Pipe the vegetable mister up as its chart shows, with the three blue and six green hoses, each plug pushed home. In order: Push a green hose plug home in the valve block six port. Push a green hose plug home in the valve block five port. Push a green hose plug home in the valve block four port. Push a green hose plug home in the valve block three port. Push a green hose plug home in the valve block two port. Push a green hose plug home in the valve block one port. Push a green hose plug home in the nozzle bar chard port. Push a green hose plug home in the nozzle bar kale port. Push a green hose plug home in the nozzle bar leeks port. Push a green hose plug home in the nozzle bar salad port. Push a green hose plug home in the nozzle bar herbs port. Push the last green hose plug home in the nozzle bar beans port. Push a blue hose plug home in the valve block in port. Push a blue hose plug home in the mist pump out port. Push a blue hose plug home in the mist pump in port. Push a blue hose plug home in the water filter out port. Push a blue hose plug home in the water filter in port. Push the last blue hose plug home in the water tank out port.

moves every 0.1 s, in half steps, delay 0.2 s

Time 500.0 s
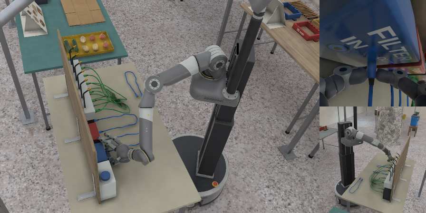C547 R452901520417543536480417552011t500480658i530595676m500515661r470595676e514808571

Ri500519489r500517491
Rt500497500i500520488m500505500r500520488
Rt500500501i500517488r500515489
Ri500511491r500512491
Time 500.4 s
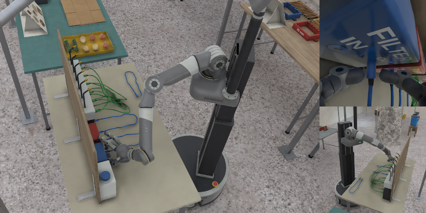C547 R452901520417543536480417552024t500474657i530606671m500522660r470606671e514808571

Ri500507494r500508494
Ri500504497
Rr500501499
hold
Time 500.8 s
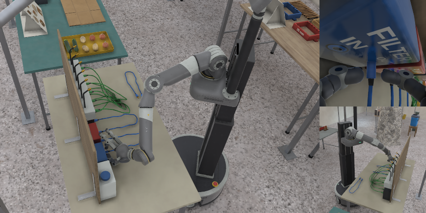C547 R452901520417543536480417552026t500474658i530622659m500523660r470623658e514808571

R506498501r500502498e499504506
R516496501
R533486497494500499500
R547476492490500497500
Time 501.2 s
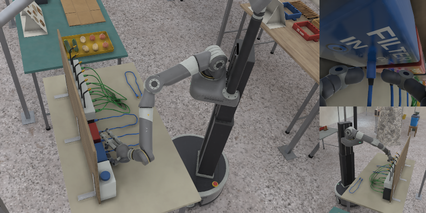C547 R452900520417543536480417552025t500474658i530625657m500523660r470622659e514808571

R556468495489498496500
R561468504488496494500e480466533
R563474530490492493500e474464555
R563484560491488492500e472464572
